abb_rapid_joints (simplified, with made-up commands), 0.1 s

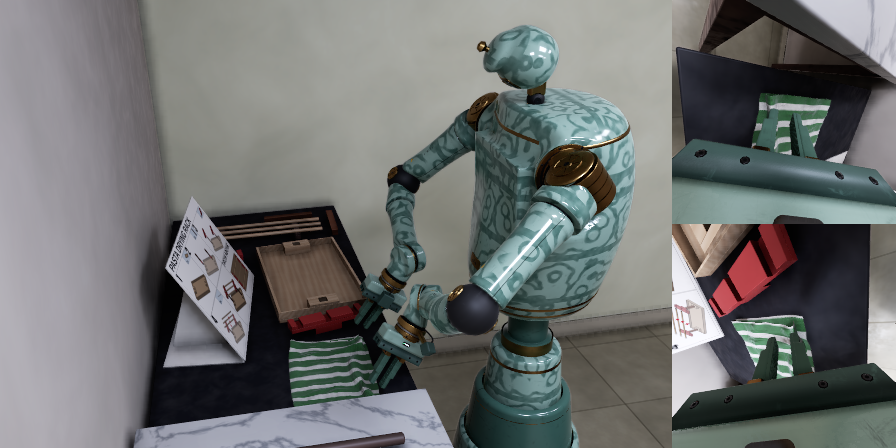R joints 48 31 -98 104 31 -86 31, 399 -115 61, 56 -1 -83, -83 1 -56, 18. L joints 57 25 -110 101 43 -99 43, 404 133 63, 56 19 -81, 82 -2 57, 19. Torso joints 444. Base. Camera 625 1337 1002, -10 -91 -41, -99 13 -3
T_ROB_R: MoveAbsJ [47.6,31.1,-98.4,104.2,31.2,-86.2,31.3], v10, fine, tool0;
T_ROB_R: g_MoveTo 17.9;
T_ROB_L: MoveAbsJ [57.2,25.2,-110.2,101.1,43.5,-98.6,43.4], v10, fine, tool0;
T_ROB_L: g_MoveTo 18.5;
Set_torso [444.1];
Set_base [0.0,0.0,0.0];

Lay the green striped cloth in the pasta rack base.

T_ROB_R: MoveAbsJ [47.6,31.7,-97.9,106.4,32.2,-88.4,31.8], v100, fine, tool0;
T_ROB_L: MoveAbsJ [57.4,25.6,-109.7,103.0,44.8,-100.9,44.2], v80, fine, tool0;
Set_base [0.1,-0.1,0.0];
